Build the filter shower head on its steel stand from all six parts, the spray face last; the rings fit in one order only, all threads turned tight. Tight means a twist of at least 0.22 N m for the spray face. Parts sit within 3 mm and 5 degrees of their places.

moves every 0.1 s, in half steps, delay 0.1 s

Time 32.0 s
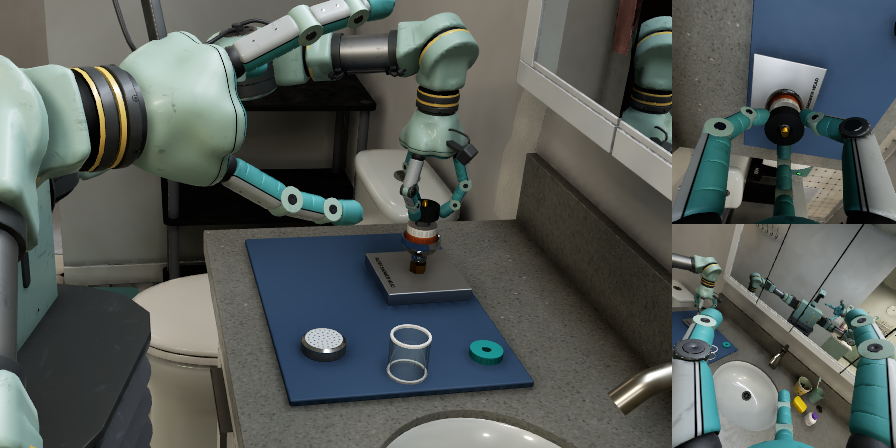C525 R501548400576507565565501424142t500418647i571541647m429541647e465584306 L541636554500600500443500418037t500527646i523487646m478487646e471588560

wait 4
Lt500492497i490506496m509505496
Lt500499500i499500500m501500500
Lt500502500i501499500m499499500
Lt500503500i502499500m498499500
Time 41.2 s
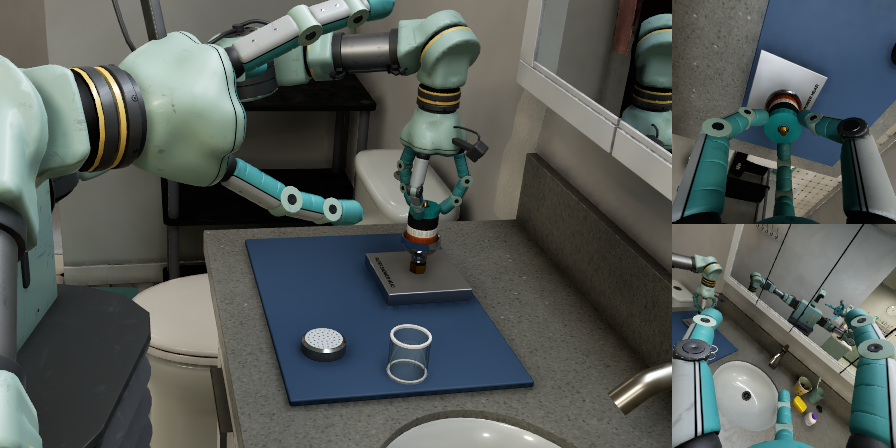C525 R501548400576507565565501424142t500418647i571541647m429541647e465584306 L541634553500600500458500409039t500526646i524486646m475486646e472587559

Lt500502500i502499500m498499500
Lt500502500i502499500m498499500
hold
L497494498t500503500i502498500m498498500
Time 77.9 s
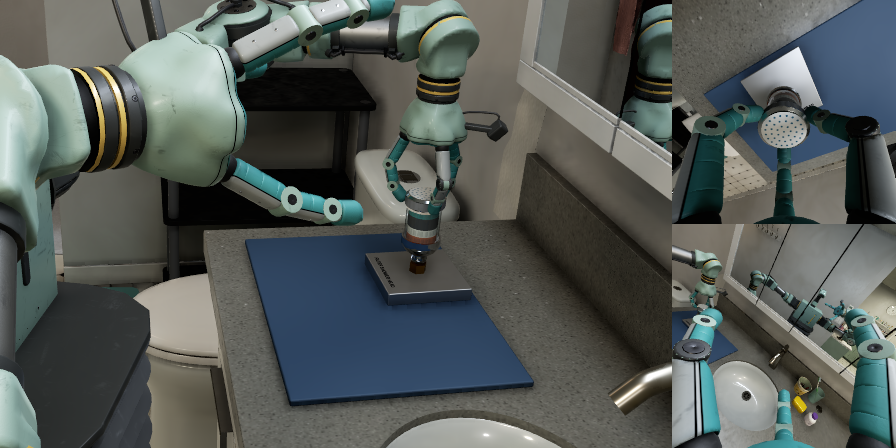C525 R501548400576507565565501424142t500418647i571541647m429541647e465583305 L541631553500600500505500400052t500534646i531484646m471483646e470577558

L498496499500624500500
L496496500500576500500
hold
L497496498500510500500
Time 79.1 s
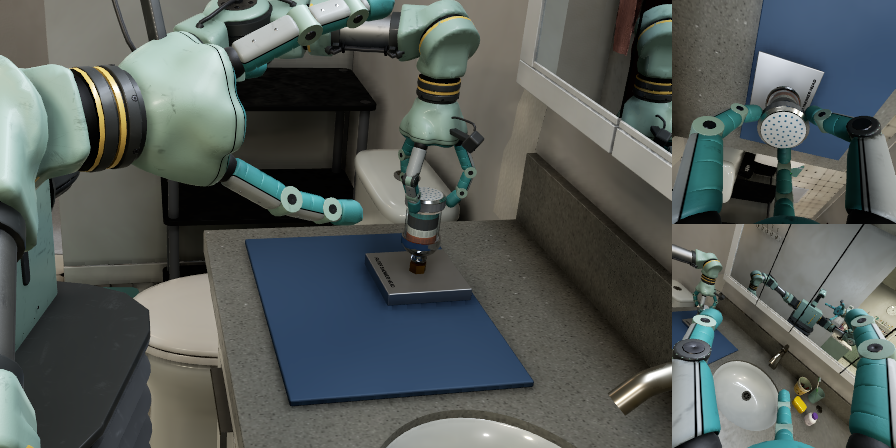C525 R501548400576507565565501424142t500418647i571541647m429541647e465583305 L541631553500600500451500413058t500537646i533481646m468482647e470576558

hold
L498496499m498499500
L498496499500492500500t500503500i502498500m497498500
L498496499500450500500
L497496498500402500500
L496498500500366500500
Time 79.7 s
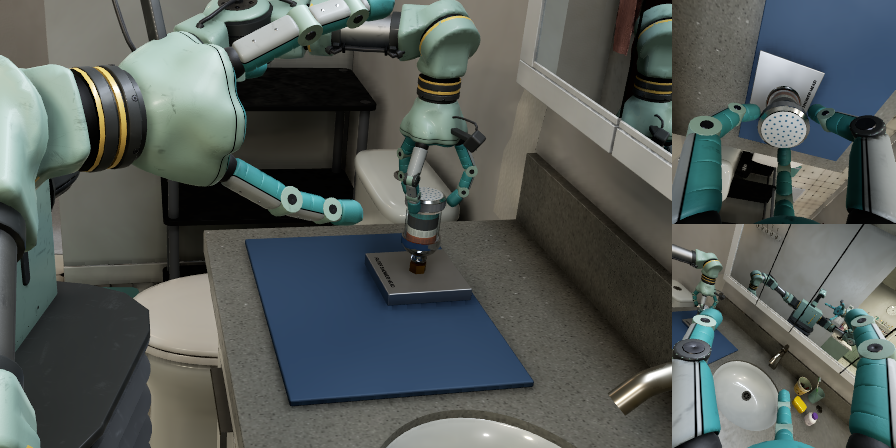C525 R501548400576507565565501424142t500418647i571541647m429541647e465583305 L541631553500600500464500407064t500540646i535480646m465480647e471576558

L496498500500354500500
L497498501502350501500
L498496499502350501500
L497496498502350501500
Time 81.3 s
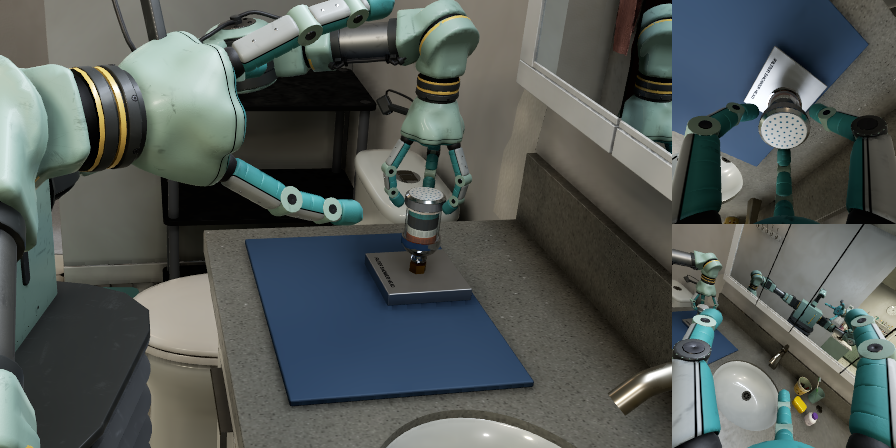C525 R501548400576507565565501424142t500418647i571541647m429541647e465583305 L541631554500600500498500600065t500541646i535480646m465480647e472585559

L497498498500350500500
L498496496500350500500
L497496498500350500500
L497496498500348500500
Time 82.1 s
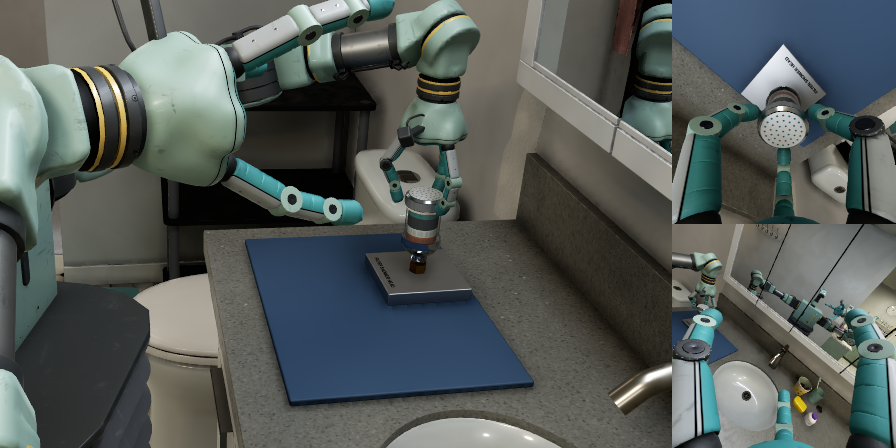C525 R501548400576507565565501424142t500418647i571541647m429541647e465583305 L541631554500600500400500491059t500538647i533481646m467481647e473590559

L497496498t500494500i500499500m505503500
Lt500498500i500499500m501500500
Lt500496498i493504498m507504497
Lt500491497i485508496m513508495
Lt500487496i481511494m518511493
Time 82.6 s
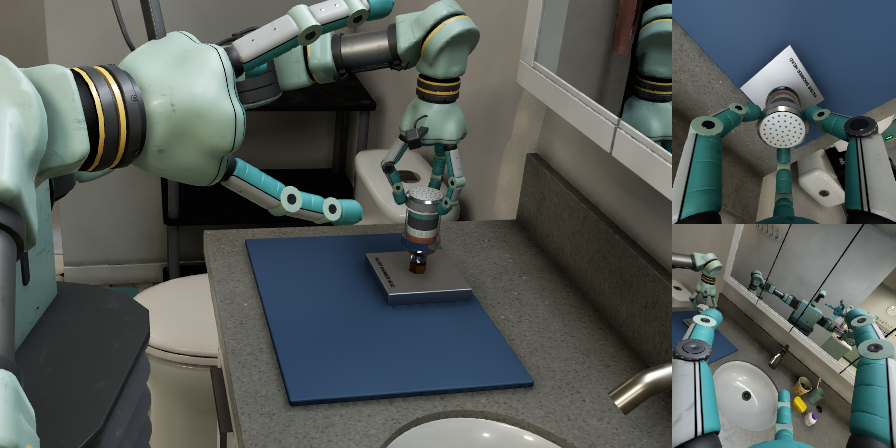C525 R501548400576507565565501424142t500418647i571541647m429541647e465583305 L541631554500600500401500488055t500535646i532482646m470482647e473590559

L497496498500528500500
L497496498500574500500
L497496498500618500500m518509494
L497496498500642500500
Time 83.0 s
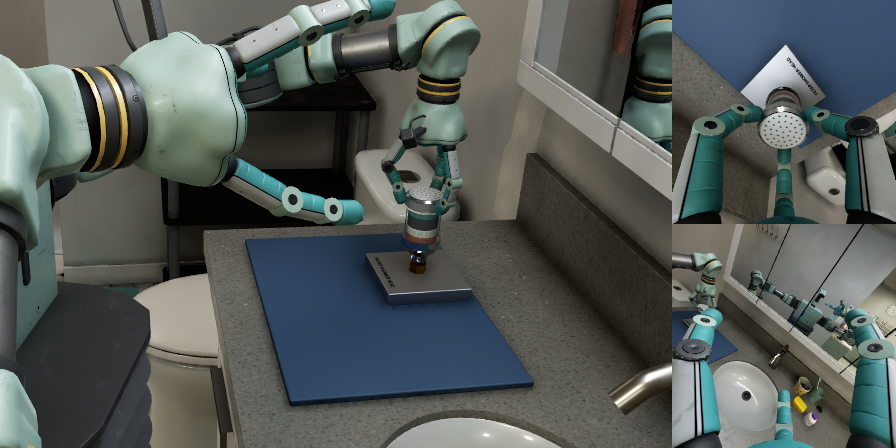C525 R501548400576507565565501424142t500418647i571541647m429541647e465583305 L541631553500600500401500513053t500534646i531482646m470483646e473589559

L497496498500648500500
L497496498500650500500
L497496498500650500500
L497496498498652499500
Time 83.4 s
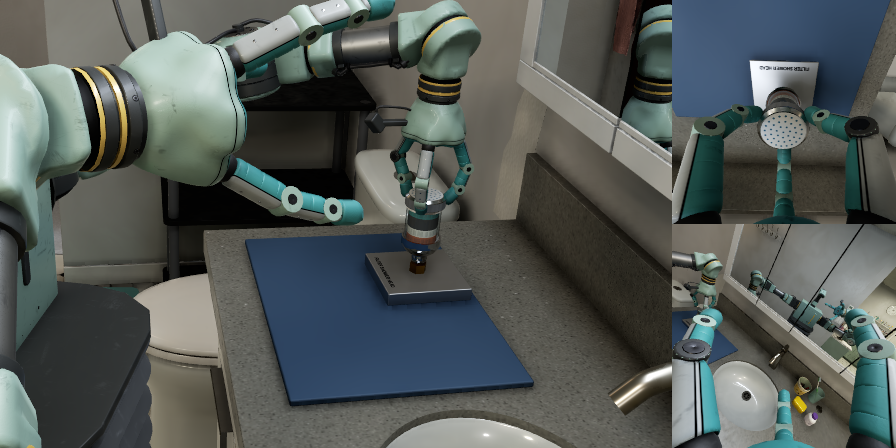C525 R501548400576507565565501424142t500418647i571541647m429541647e465583305 L541631554499600500446499584053t500534646i530482646m470483646e472586559

L497496498498652499500
L497496498498652499500
L497496498500650500500
L497496498501650498500
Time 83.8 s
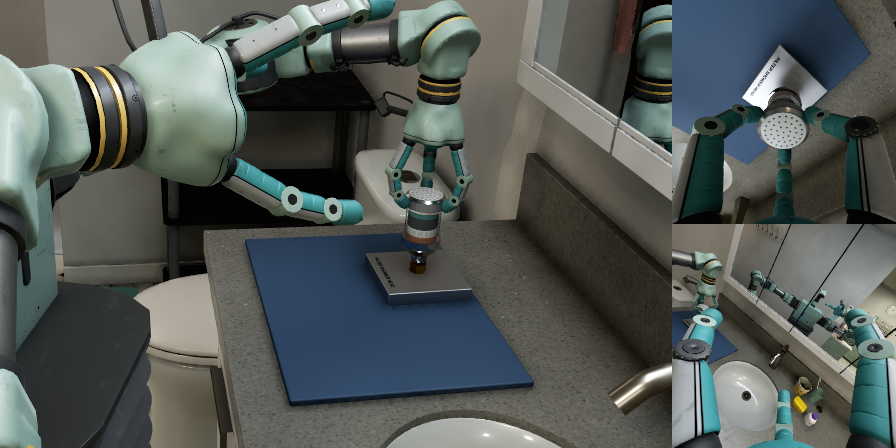C525 R501548400576507565565501424142t500418647i571541647m429541647e465583305 L541631553500600500532500595053t500534646i530482646m470483646e471584559

L497496498500650500500i485511494m519508493
L496496500500652500500
L496496500500652500500
L496496500498650499500
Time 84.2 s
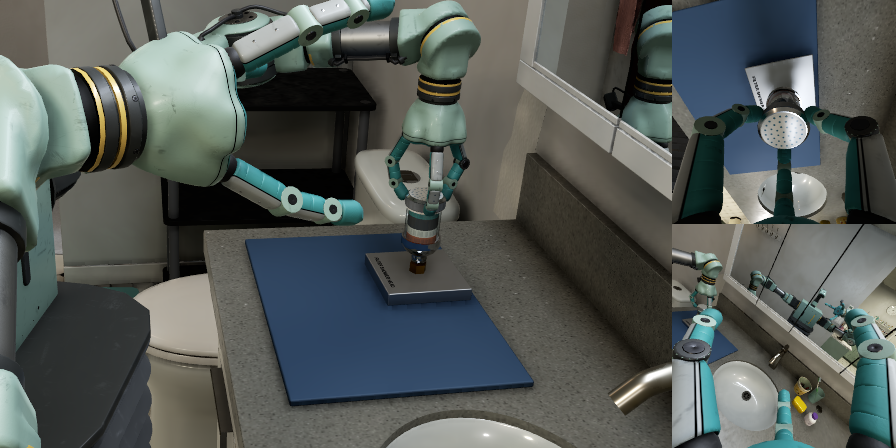C525 R501548400576507565565501424142t500418647i571541647m429541647e465583305 L541631553500600500594500535053t500534646i531483646m470483646e471581559

L496496500498650499500
L496496500500650500500t500487496i484509494m518508494
L496496500500652500500
L497496501500652500500
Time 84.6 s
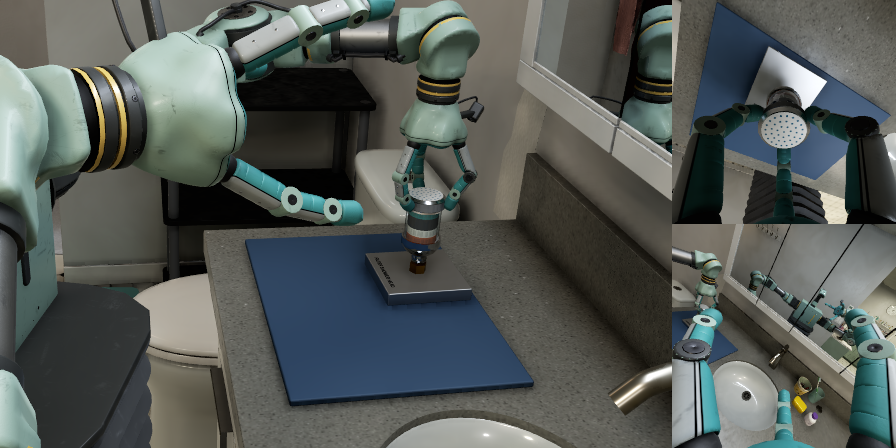C525 R501548400576507565565501424142t500418647i571541647m429541647e465583305 L541631553500600500586500449053t500535646i531484646m471483646e470579559

L497496501500650500500
L497496501498650499500
L497496501498650499500
L498496499500652500500i483508494m517509494
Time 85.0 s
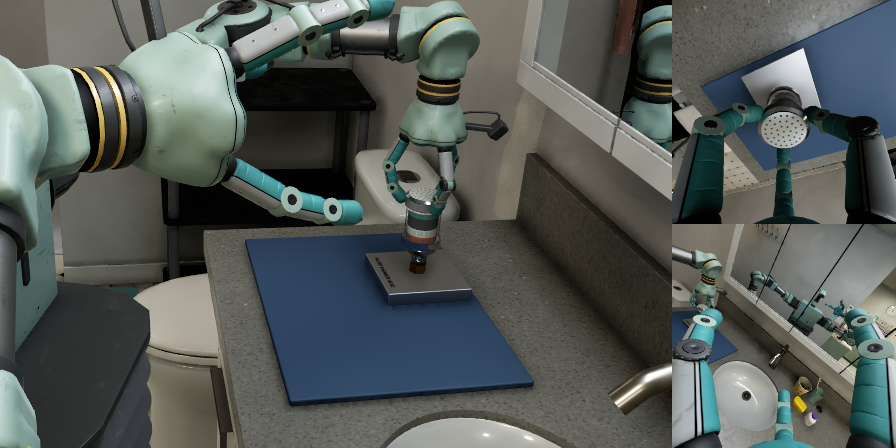C525 R501548400576507565565501424142t500418647i571541647m429541647e465583305 L541631553500600500514500401053t500535646i531484646m471483646e470577558

L498496499500624500500
L498496499500578500500
hold
hold
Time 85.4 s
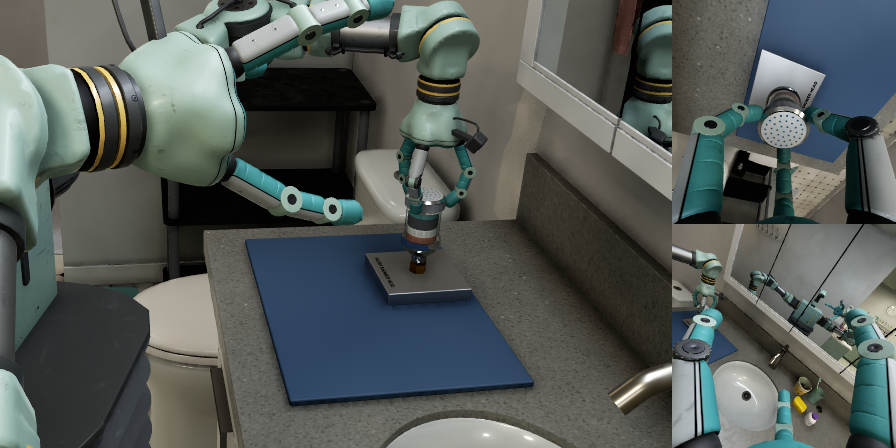C525 R501548400576507565565501424142t500418647i571541647m429541647e465583305 L541631553500600500451499413053t500535646i531483646m471483646e470576558

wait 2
Lt500490497i487506496m512507496
Lt500497499i495502499m504502499
Lt500501500i501500500m499500500
L497496498t500502500i502499500m498499500
Lt500503500i502498500m498498500
hold
L497496498500492500500t500503500i503498500m497498500
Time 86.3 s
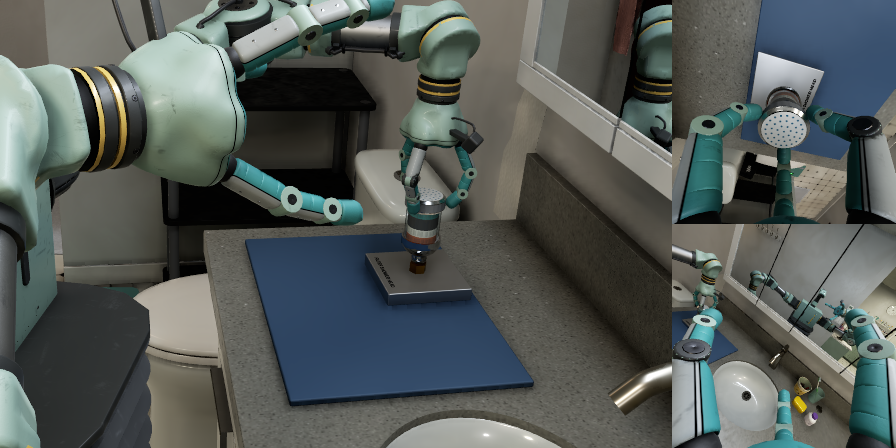C525 R501548400576507565565501424142t500418647i571541647m429541647e465583305 L541631553500600500449499414059t500538646i533482646m468481647e471576558

L497496498500452500500i502499500m497498500
L497496498500408500500t500502500i502499500m497499500
L497498498500374500500i501499500
L498498499502360501500
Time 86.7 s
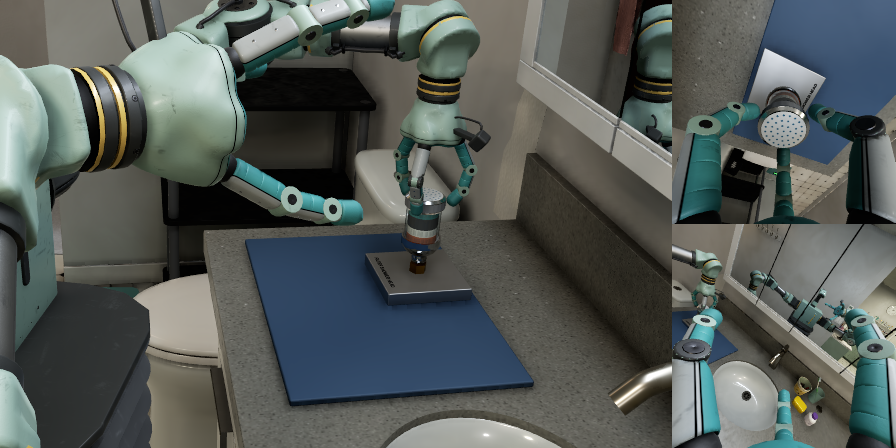C525 R501548400576507565565501424142t500418647i571541647m429541647e465583305 L541631553500600499480499402064t500540646i535481646m466479646e470577558

L497498501502356501500i500499500m499500500
L498496499502354501500
L497496498501354498500
L497496498501356498500
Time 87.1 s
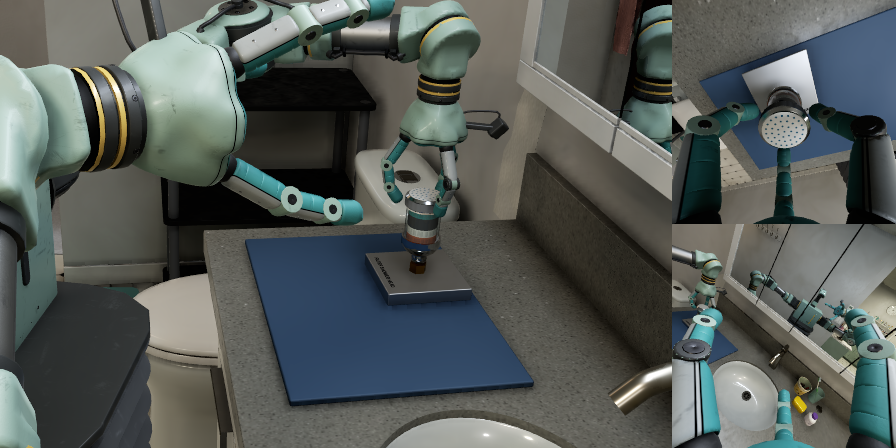C525 R501548400576507565565501424142t500418647i571541647m429541647e465583305 L541631553500600500560500420065t500541646i535480646m465480646e471579558

L497496498500356500500
L497498498500356500500
L498496499500354500500
L498498499502354501500
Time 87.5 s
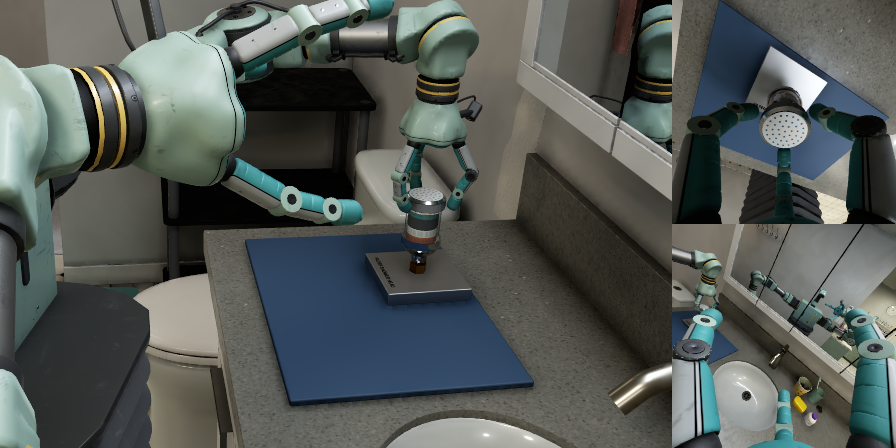C525 R501548400576507565565501424142t500418647i571541647m429541647e465583305 L541631553500600500600500493065t500541646i535480646m465480646e471581559

L498496499502356501500
L497496498502356501500
L497496498500356500500
L497496498500354500500
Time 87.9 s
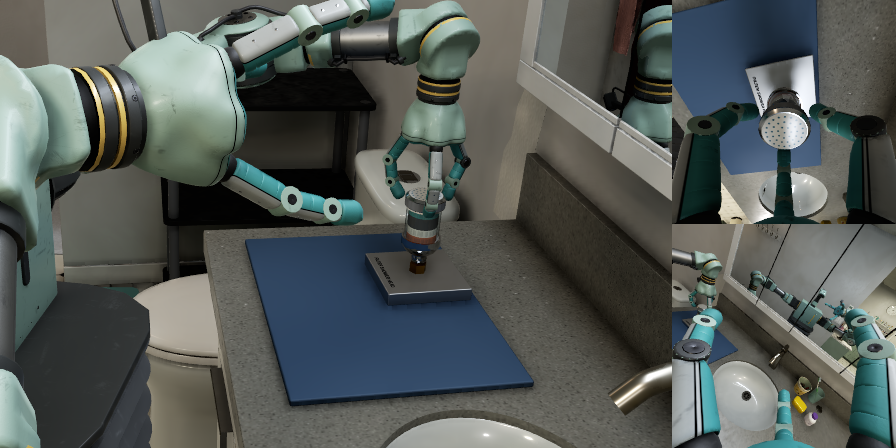C525 R501548400576507565565501424142t500418647i571541647m429541647e465583305 L541631554500600500571500571065t500541646i535480646m465480646e471583559

L498498499500356500500
L498498499500356500500
L499498497500356500500
L497496498500354500500
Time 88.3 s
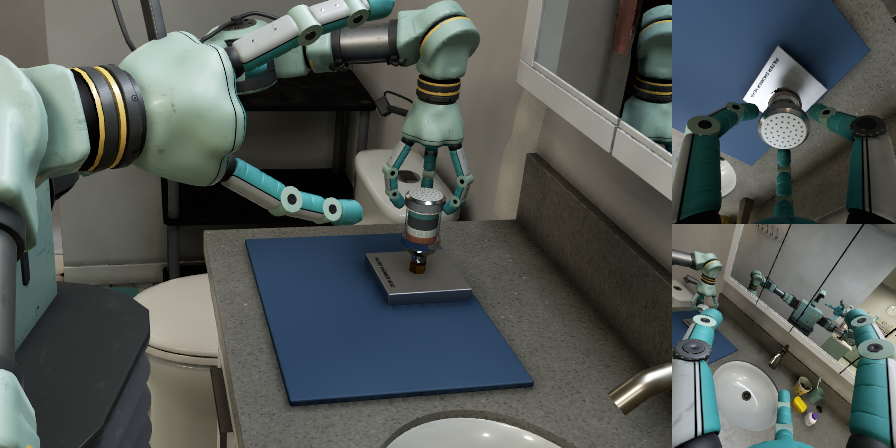C525 R501548400576507565565501424142t500418647i571541647m429541647e465583305 L541631554500600500493500600065t500541646i535480646m465480646e472586559

L497496498502354501500
L497496498502356501500
L498496499500356500500
L498498499500364500500t500496500i497502500m503502500
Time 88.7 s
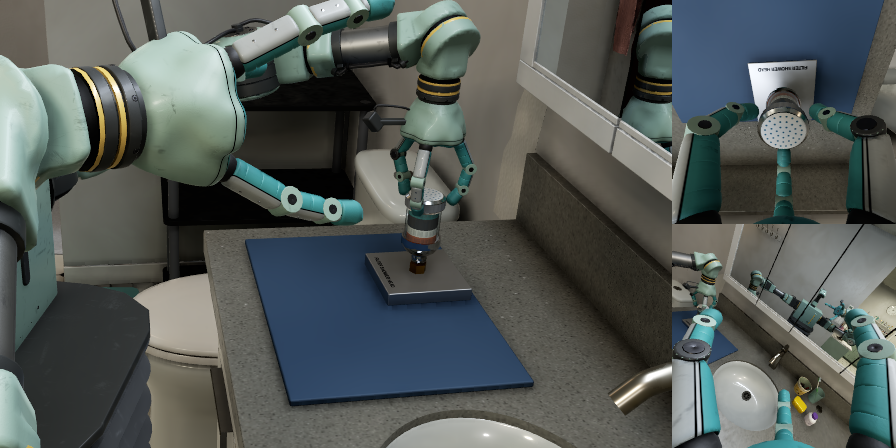C525 R501548400576507565565501424142t500418647i571541647m429541647e465583305 L541631553500600500420500560065t500541646i535480646m465480646e473588559

L497498498500404500500t500495500i496502500m504502500
Lm504502500
L497496498t500495500i496502500m504502500
Lt500495500i496502500m504502500
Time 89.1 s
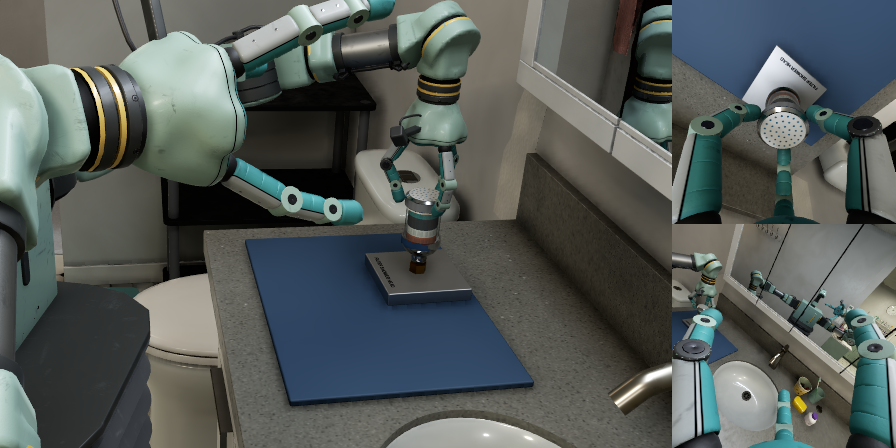C525 R501548400576507565565501424142t500418647i571541647m429541647e465583305 L541631553500600500401500511058t500536646i532482646m468481647e473590559

Lt500498500i500499500m500501500
Lt500496498i494503498m506504498
Lt500491497i487507496m513508496
Lt500487496i482510494m518511494
L498496499500528500500m517510494
L498496499500574500500
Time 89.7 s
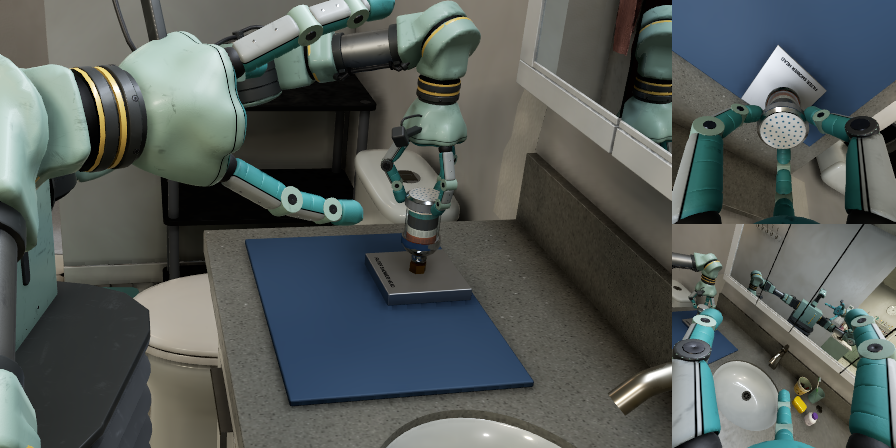C525 R501548400576507565565501424142t500418647i571541647m429541647e465583305 L541631553499600500401500512053t500534646i531483646m470482646e473590559

L498496499500616500500
L497496498500638500500
L497496498498646499500
L497496498498648499500
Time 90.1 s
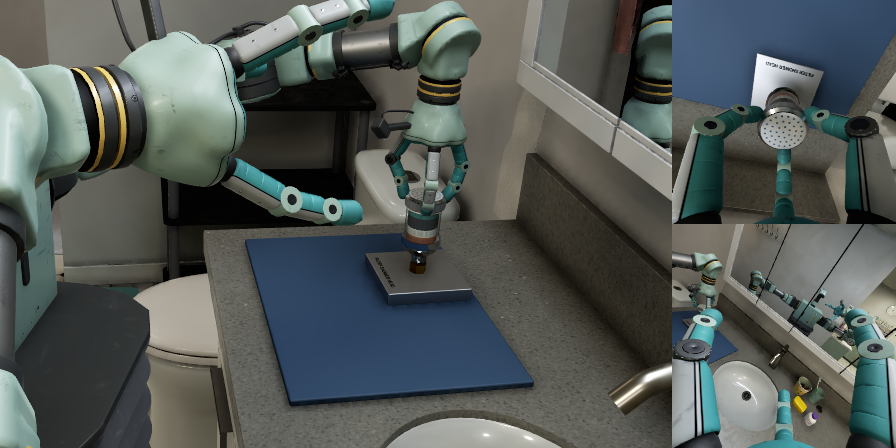C525 R501548400576507565565501424142t500418647i571541647m429541647e465583305 L541631553499600500428499570053t500534646i530482646m470483646e472587559

L497496498498650499500
L497496498501650498500
L497496498501648498500
L497496498500648500500i486510495m517508494
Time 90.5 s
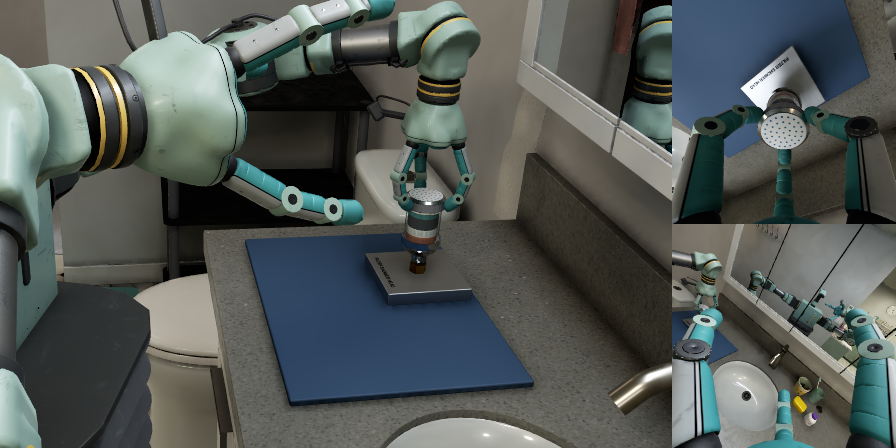C525 R501548400576507565565501424142t500418647i571541647m429541647e465583305 L541631554500600500508500600053t500534646i529482646m469483646e471584559

L497496498500648500500
L497496498500648500500
L497496498498650499500
L497496498500650500500
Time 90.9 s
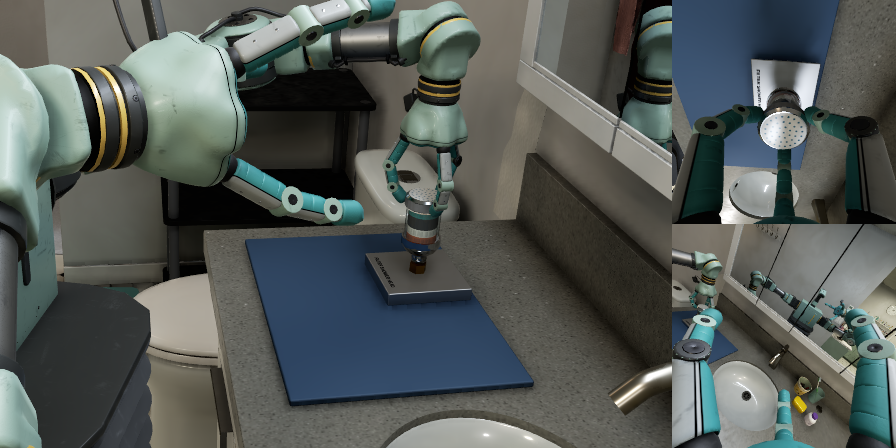C525 R501548400576507565565501424142t500418647i571541647m429541647e465583305 L541631553500600500582500557053t500534646i530483646m469483646e471582559

L497496498500648500500
L497496498500648500500
L496496500500648500500
L496496500500650500500
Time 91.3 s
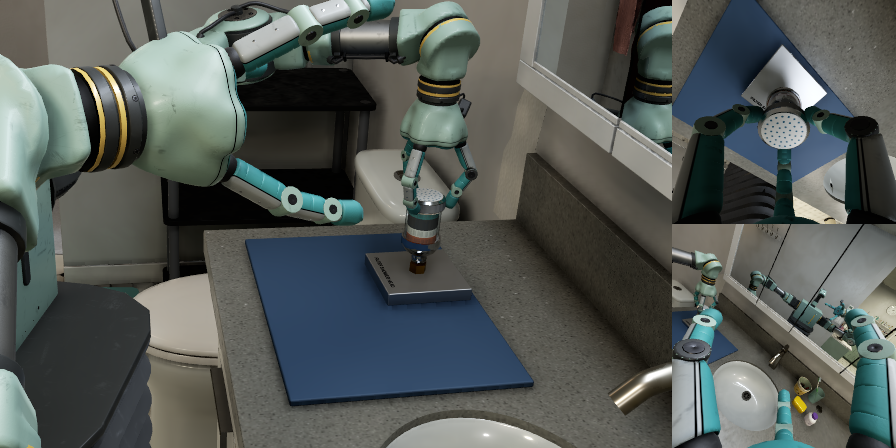C525 R501548400576507565565501424142t500418647i571541647m429541647e465583305 L541631553500600500596500473053t500534646i530483646m470483646e471580559

L496496500500650500500
L496496500500648500500
L496496500500638500500
L496496500500618500500
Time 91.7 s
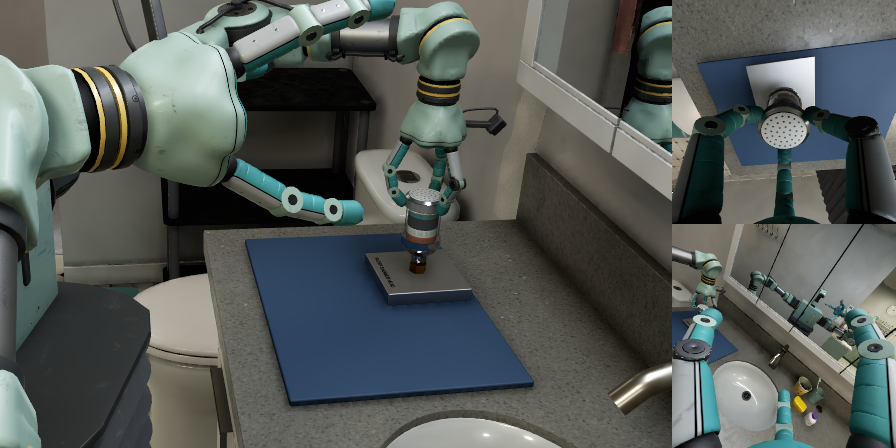C525 R501548400576507565565501424142t500418647i571541647m429541647e465583305 L541631553500600500541500409053t500534646i530483646m470483646e470578559

L496496500500596500500
L496496500499576502500t500487496i486510495m518506495
L496496500500554500500
L497496501500530500500i488514495m519502495
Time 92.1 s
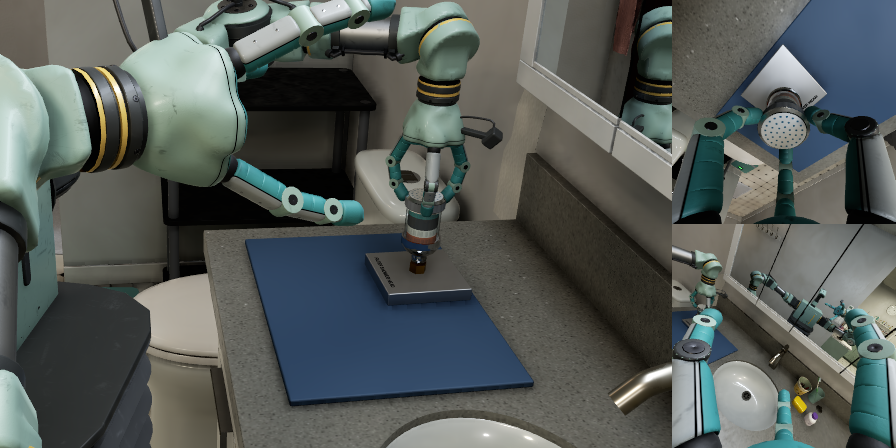C525 R501548400576507565565501424142t500418647i571541647m429541647e465583305 L541631553500600500487500401052t500534646i528480646m469487646e470577558

Li489516495m519500495
Li490518495
hold
L497494498i491518495m519499495
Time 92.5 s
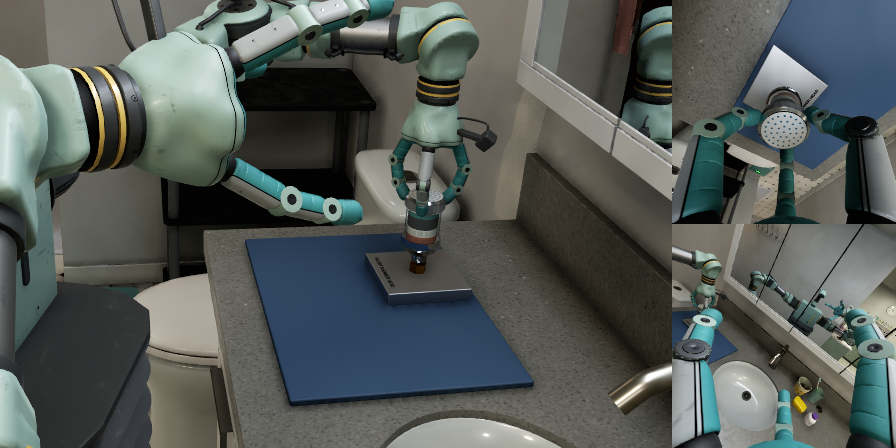C525 R501548400576507565565501424142t500418647i571541647m429541647e465583305 L541632553500600500479500402052t500534646i528480646m470486646e470577558

hold
Li491519495m519499495
hold
hold
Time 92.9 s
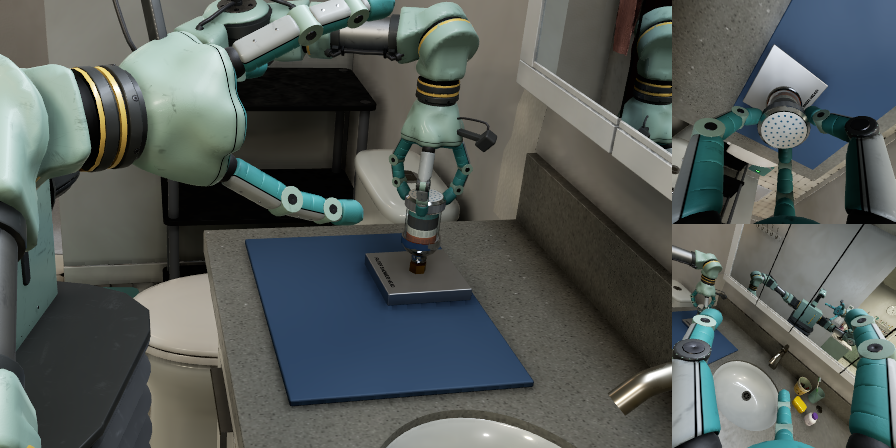C525 R501548400576507565565501424142t500418647i571541647m429541647e465583305 L541632554500600500480500402052t500534646i529481646m471484646e470577558

hold
L498492496i490519494m517501495
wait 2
Lt500493498i494507498m508501498
Lt500499500i499500500m501500500
Lt500501500i501499500m499499500
Lt500503500i503500500m498498500
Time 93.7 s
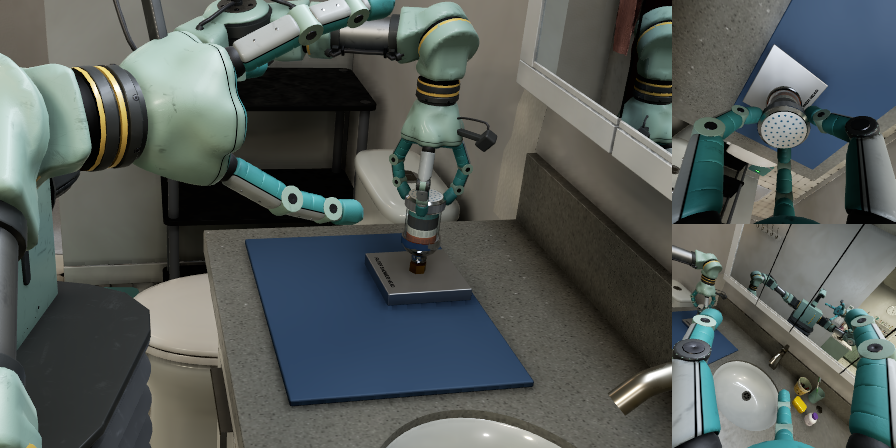C525 R501548400576507565565501424142t500418647i571541647m429541647e465583305 L541631553500600500479500402054t500535647i530480647m470483647e470577558

Lt500503500i503500500
hold
hold
hold
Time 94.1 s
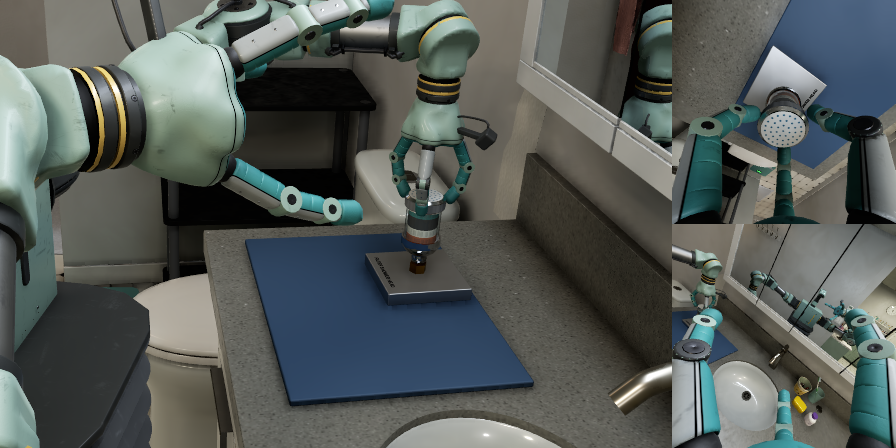C525 R501548400576507565565501424142t500418647i571541647m429541647e465583305 L541631553500600500478500402060t500538647i533480647m468482647e470577558

L498490499t500507500i507497500m493496500
L498478499t500516500i514493500m485491500
L495464493499502497500t500518500i517492500m483490500
L490454478501504494500
L484450460502508485500m493496500
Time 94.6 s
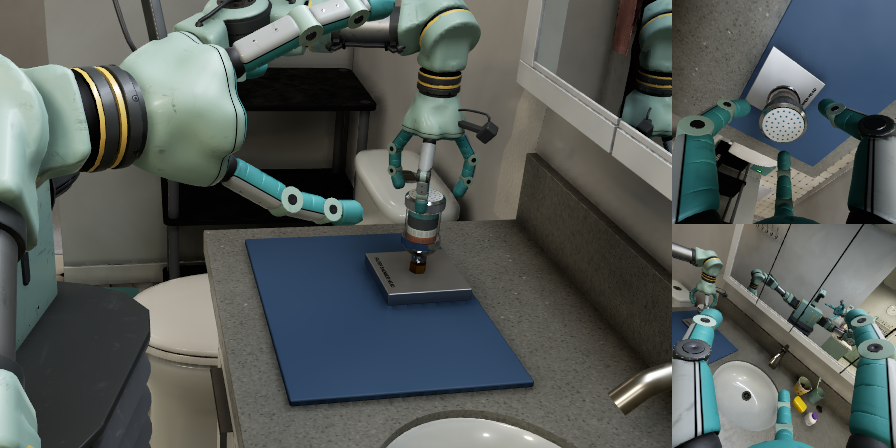C525 R501548400576507565565501424142t500418647i571541647m429541647e465583305 L541626552501600500477500403094t500556647i548472647m453473647e470575558

L479454441503510479500
L474458429506512473500t500501500
L473464422506514473500
L472466421507516472500
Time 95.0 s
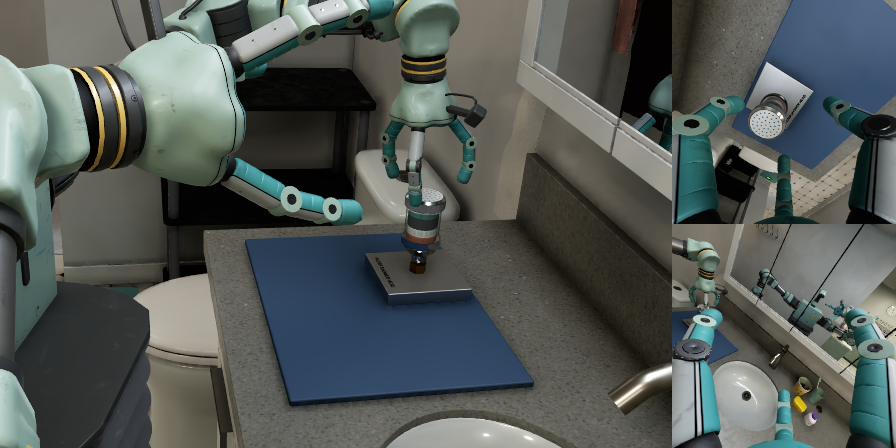C525 R501547400576507565565501424142t500418647i571541647m429541647e465583305 L538619541515599503471507404099t500558647i550471647m450471647e463574562

L472468421507514472500
L473470419507514472500
L473472419507514472500
L473472419507514472500
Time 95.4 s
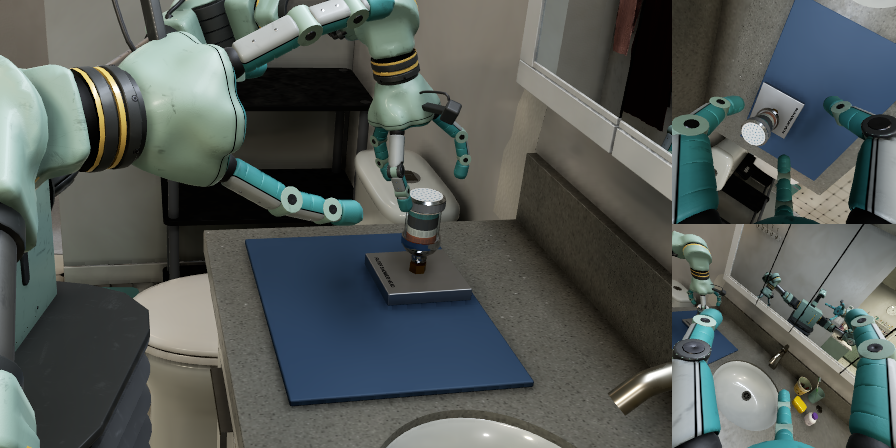C525 R501548400576507565565501424142t500418647i571541647m429541647e465583305 L534615528532595505465517408099t500558647i550471647m450471647e459574564

L473472419509514473500
L472474421509514473500
L473474419509514473500e507478488
L474476425512514472500e512476484
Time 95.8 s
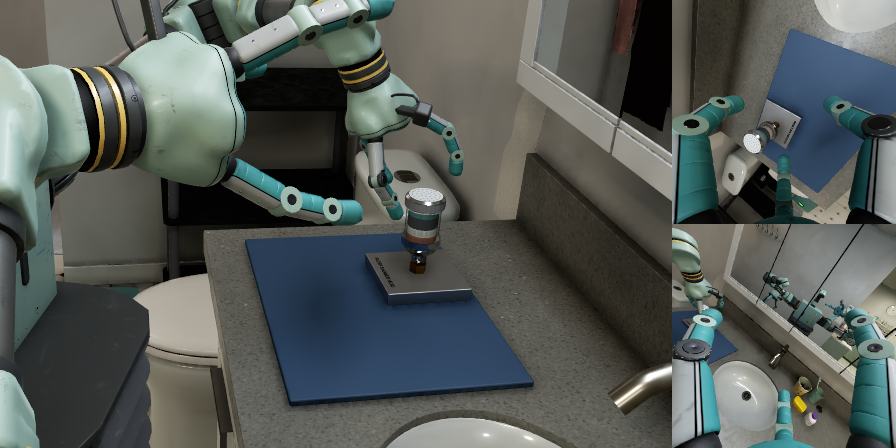C525 R501548400576507565565501424142t500418647i571541647m429541647e465584305 L530610514548588507462528412099t500558647i550471647m450471647e459573564

L476478433512512472500
L480482447510510476500
L484486460508510479500
L489492475506506485500
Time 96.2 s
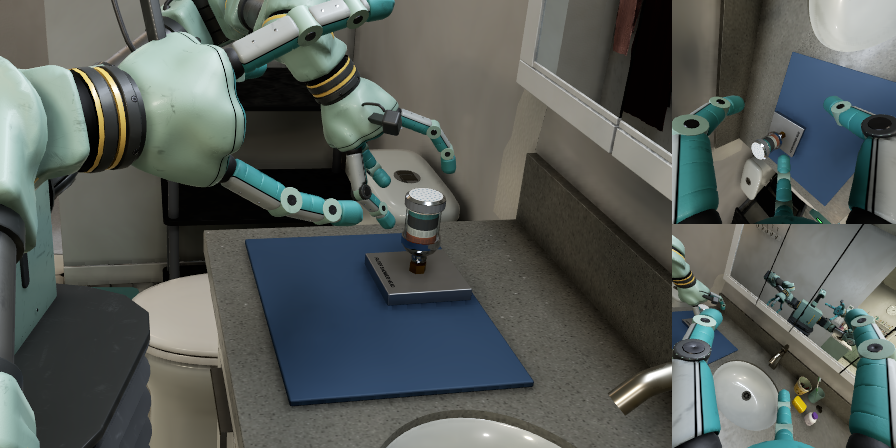C525 R501548400576507565565501424142t500418647i571541647m429541647e465584305 L528607504561579509461540417099t500558647i550471647m450471647e461569561

hold
hold
hold
hold
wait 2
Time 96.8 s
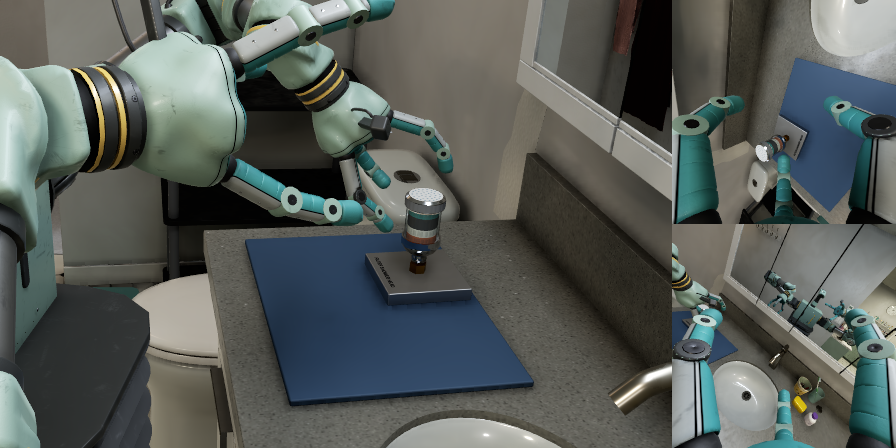C525 R501548400576507565565501424142t500418647i571541647m429541647e465584305 L527607503564576510461543418099t500558647i550471647m450471647e462569561

L499500502
hold
L499500502
hold
L497498501
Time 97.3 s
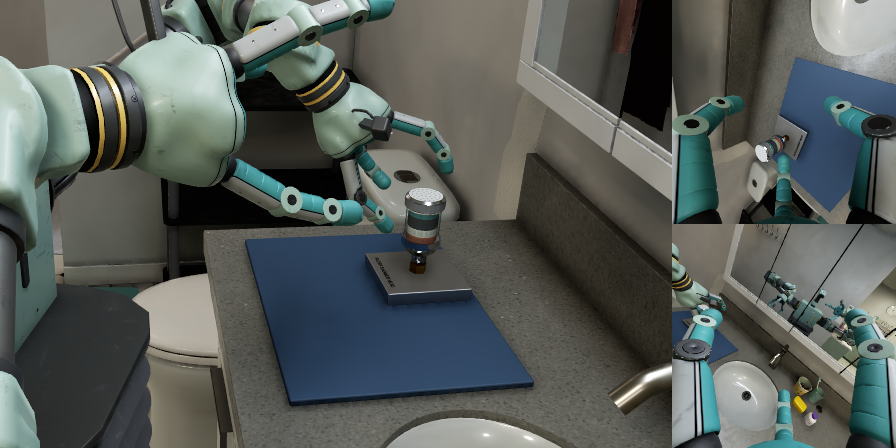C525 R501548400576507565565501424142t500418647i571541647m429541647e465584305 L527607503564576510462542418099t500558647i550471647m450471647e461569561

hold
hold
hold
hold
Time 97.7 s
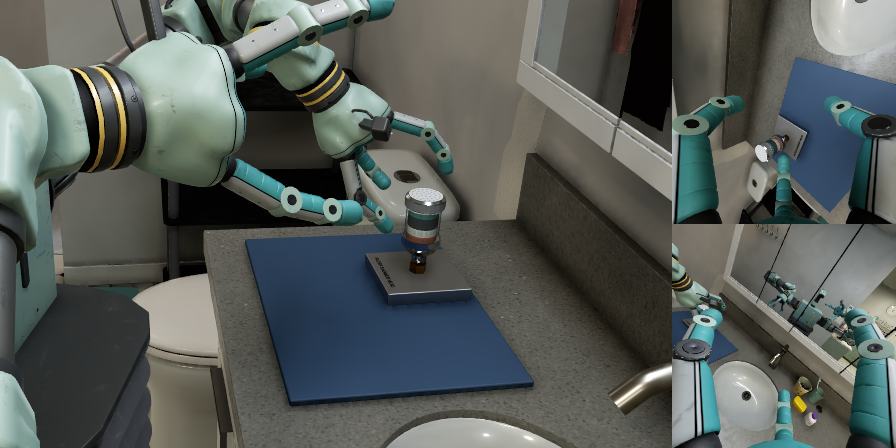C525 R501548400576507565565501424142t500418647i571541647m429541647e465584305 L527607503564576510461543418099t500558647i550471647m450471647e461569561

hold
hold
hold
hold
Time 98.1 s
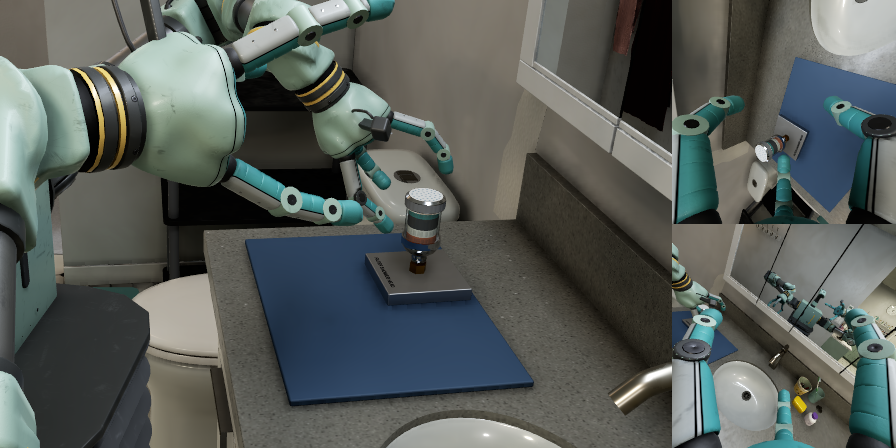C525 R501548400576507565565501424142t500418647i571541647m429541647e465584305 L527607503564576510461542418099t500558647i550471647m450471647e461569561

done
